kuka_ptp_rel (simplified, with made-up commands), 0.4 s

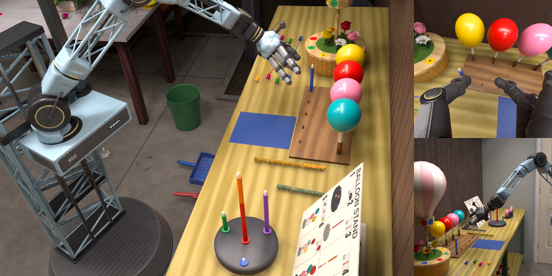R joints -55 44 12 87 92 -34 16, 601 758 1013, 70 33 -63, 43 -90 1, 51, tips 0 -38 176, 30 125 157, 0 36 178, -30 116 165. Torso joints 485. Base. Camera 1225 -536 1890, -50 56 -66, 81 58 -12

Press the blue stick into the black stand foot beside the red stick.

PTP_REL {A1 -2.09, A2 8.01, A3 0.87, A4 -10.96, A5 -0.27, A6 0.01, A7 -3.72}
SET_ring({ring_x 0.0, ring_y 1.6, ring_z -0.6})
